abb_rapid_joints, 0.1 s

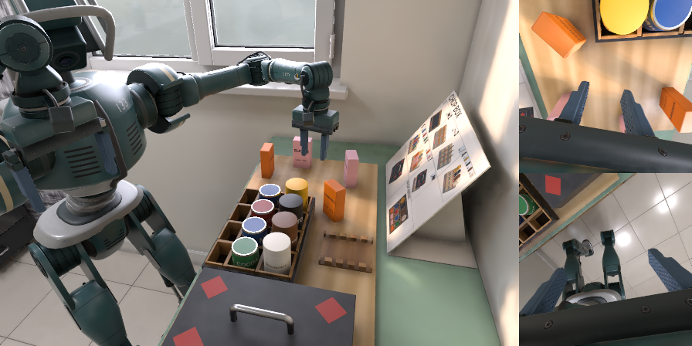R joints 143 44 -103 114 -46 98 -111, 313 -161 342, 0 0 -100, 0 -100 0, 110. L joints 92 75 -82 103 -87 100 -57, 419 398 161, 0 -1 -100, -100 -8 0, 44. Torso joints 353. Base. Camera 832 -353 638, -53 66 -53, 80 60 -5
T_ROB_R: MoveAbsJ [143.2,44.2,-102.6,114.3,-45.5,98.1,-111.0], vmax, fine, tool0;
T_ROB_R: g_MoveTo 110.0;
T_ROB_L: MoveAbsJ [92.3,74.7,-81.6,102.8,-86.5,100.0,-57.2], vmax, fine, tool0;
T_ROB_L: g_MoveTo 43.9;
Set_torso [352.6];
Set_base [0.0,0.0,0.0];

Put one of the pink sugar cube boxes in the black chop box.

T_ROB_R: MoveAbsJ [143.2,44.2,-102.5,114.2,-45.5,98.2,-111.0], vmax, fine, tool0;
T_ROB_L: MoveAbsJ [95.1,73.4,-85.5,89.1,-88.7,99.3,-56.3], vmax, fine, tool0;
Set_base [-0.2,0.0,0.0];
